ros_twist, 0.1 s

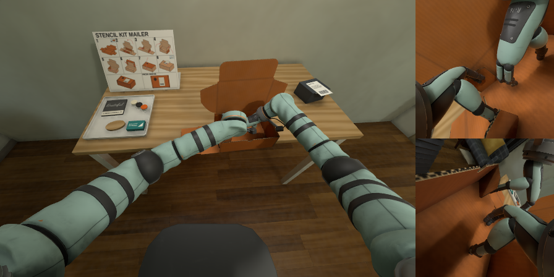R 576 -174 794, 19 3 -98, -11 99 1, 60, tips 11 3 104, 15 76 105, 4 74 105. L 565 -85 827, 12 1 -99, -99 -10 -12, 81, tips 15 12 102, 18 -87 105, 4 -89 105. Base. Head 0 46. Camera 143 -1 1337, 58 0 -81, 0 -100 0

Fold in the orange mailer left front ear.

right_twist: {linear: {x: 0.000, y: 0.000, z: 0.000}, angular: {x: 0.00, y: 0.00, z: 0.00}}
right_gripper: {position: 0.057}
right_thumb: {thumb_x: 0.000, thumb_y: 0.000, thumb_z: 0.000}
right_index: {index_x: 0.000, index_y: 0.000, index_z: 0.000}
right_middle: {middle_x: 0.000, middle_y: 0.000, middle_z: 0.000}
left_twist: {linear: {x: -0.003, y: 0.001, z: -0.003}, angular: {x: 0.00, y: 0.00, z: 0.00}}
left_gripper: {position: 0.081}
left_thumb: {thumb_x: -0.011, thumb_y: -0.030, thumb_z: 0.016}
left_index: {index_x: -0.003, index_y: 0.031, index_z: 0.014}
left_middle: {middle_x: 0.000, middle_y: 0.010, middle_z: 0.008}
cmd_vel: {linear: {x: 0.000, y: 0.000}, angular: {z: 0.00}}
head: {pan: 0.00, tilt: 0.00}
